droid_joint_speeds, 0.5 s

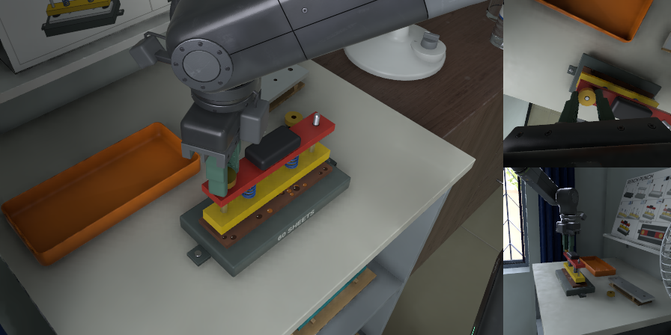R joints -25 29 89 0 62 -167, 505 139 127, 0 0 -100, 22 -98 0, 27. Torso joints 427. Camera 273 478 576, 34 -59 -73, -85 -53 3

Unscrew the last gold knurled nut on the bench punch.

[0.00, 0.00, 0.00, 0.00, 0.00, 0.21, 0.66, 0.000]
